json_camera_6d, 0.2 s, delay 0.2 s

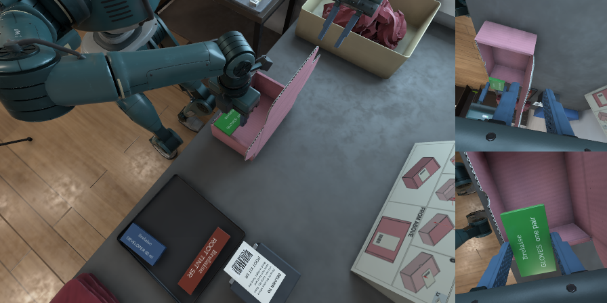R 16 -96 608, 2 36 93, 77 59 -24, 54. L 254 -280 577, -38 77 51, 81 54 -21, 34. Base. Camera 652, -3 -36 -93
{"right": {"position": [0.016, -0.096, 0.608], "rotation": [0.637, -0.724, 0.264, 0.770, 0.589, -0.244], "gripper": 0.054}, "left": {"position": [0.254, -0.280, 0.577], "rotation": [0.437, -0.337, 0.834, 0.815, 0.541, -0.208], "gripper": 0.034}, "base": [0.000, 0.000, 0.000]}

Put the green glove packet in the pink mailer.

{"right": {"position": [0.066, -0.129, 0.664], "rotation": [0.603, -0.749, 0.274, 0.797, 0.557, -0.232], "gripper": 0.050}, "left": {"position": [0.254, -0.280, 0.577], "rotation": [0.436, -0.337, 0.834, 0.815, 0.542, -0.207], "gripper": 0.034}, "base": [0.000, 0.000, 0.000]}
